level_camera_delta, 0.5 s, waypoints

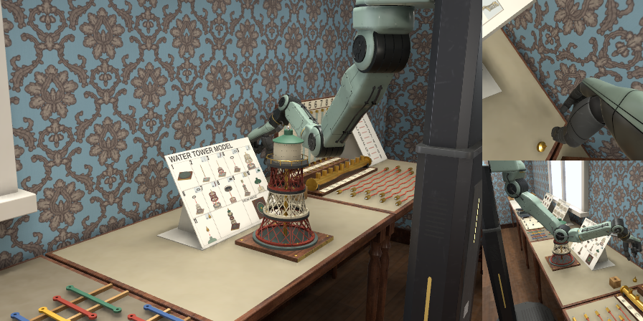R 75 441 1973, 6 98 20, -93 -2 37, 21, tips 19 28 149, 20 85 150, 8 52 90, -13 48 80. Base. Camera 1348, 0 22 98, 100 -1 0

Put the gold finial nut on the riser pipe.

R542603543514496492501t500500500i499500500m500500500r500500500 B500500500
